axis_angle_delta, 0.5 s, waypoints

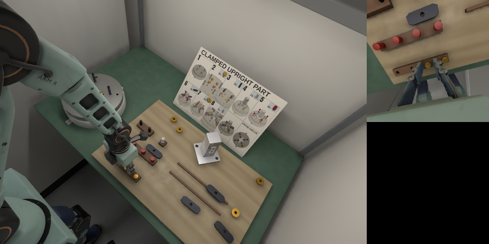R 345 -9 48, 0 0 -100, -2 -100 0, 33. Base. Camera 203 -291 821, 48 27 -83, 64 -76 12

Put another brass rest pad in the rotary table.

position: 0.0 0.0 0.0; gripper: 0.0
